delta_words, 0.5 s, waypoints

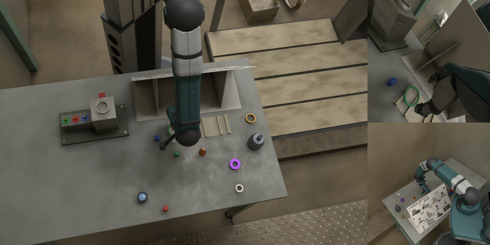R 64 1210 462, 12 99 4, -33 0 95, 41, tips 15 8 124, 15 85 125, 6 43 74. Base. Camera 1296, 7 93 36, 100 -8 0

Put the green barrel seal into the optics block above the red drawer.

R down 7 away 1 tipaway 0 close 1t500500500i500500500m500500500 B500500500
